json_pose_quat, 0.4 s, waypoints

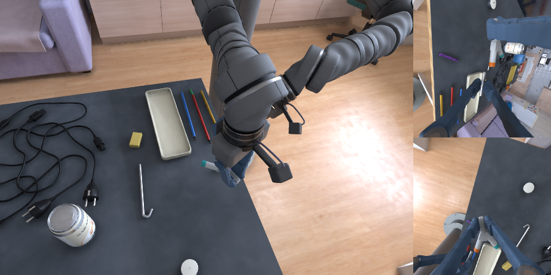R 663 -168 139, 0 8 -100, 56 -83 -6, 13. L 536 -173 135, 6 -75 -66, 7 -66 75, 7. Camera 891 -301 608, -58 16 -80, 16 98 8
{"right": {"position": [0.663, -0.168, 0.139], "rotation": [0.037, -0.956, -0.291, -0.014], "gripper": 0.013}, "left": {"position": [0.536, -0.173, 0.135], "rotation": [0.411, 0.910, 0.046, 0.015], "gripper": 0.007}}

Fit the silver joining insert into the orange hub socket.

{"right": {"position": [0.663, -0.157, 0.139], "rotation": [0.038, -0.956, -0.291, -0.015], "gripper": 0.000}, "left": {"position": [0.540, -0.173, 0.136], "rotation": [0.416, 0.908, 0.051, 0.016]}}
